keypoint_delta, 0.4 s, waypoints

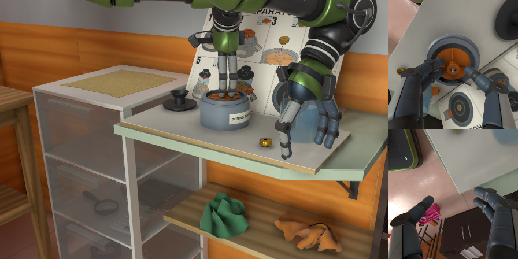R 195 292 688, 0 100 0, 84 0 54, 76, tips 0 -47 146, 12 47 147, -12 47 147. L 68 258 950, 0 100 1, -7 -1 100, 37, tips 0 30 146, 12 -24 147, -12 -24 147. Camera 354, -1 35 94, 100 2 0

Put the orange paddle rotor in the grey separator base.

R501500500496499498503499503t500497500i500501500m500501500 L501501500499500495499500504t500496500i500501499m500501499
